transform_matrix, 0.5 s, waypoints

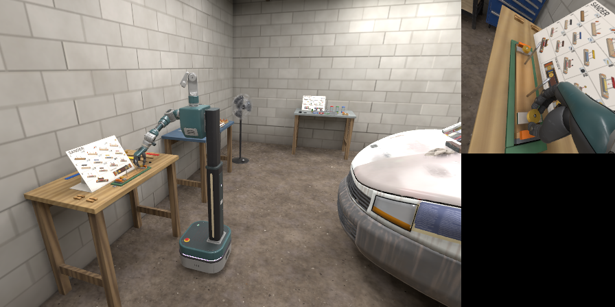R 454 159 49, -1 1 -100, 50 86 0, 23, tips 15 28 125, 24 66 126, 6 66 126, -10 40 66, -22 39 60. Base. Camera -758 1650 768, 29 -90 -33, -95 -31 0
matrix: -0.863 0.505 -0.009 0.454 0.505 0.863 0.009 0.159 0.013 0.003 -1.000 0.049; gripper: 0.023; thumb: 0.015 0.028 0.125; index: 0.024 0.066 0.126; middle: 0.006 0.066 0.126; ring: -0.010 0.040 0.066; little: -0.022 0.039 0.060
base: 0.000 0.000 0.000

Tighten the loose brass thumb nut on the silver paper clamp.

matrix: -0.667 0.745 -0.013 0.453 0.745 0.668 0.002 0.158 0.010 -0.008 -1.000 0.048; gripper: 0.005; thumb: 0.016 0.043 0.120; index: 0.022 0.056 0.123; middle: 0.006 0.058 0.123; ring: -0.010 0.040 0.063; little: -0.021 0.039 0.057
